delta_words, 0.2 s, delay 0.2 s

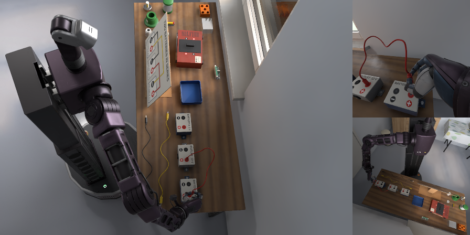R 167 1380 211, 4 72 69, 100 -3 -3, 2, tips 15 28 91, 16 47 93, 6 38 52, -8 36 47, -19 35 43. Base. Camera 1503, 6 92 38, 100 -7 0

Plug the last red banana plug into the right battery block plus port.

R left 5 down 31 tipaway 7 close 2t502512492i504484488m500500499r499501499l500500499 B500500500
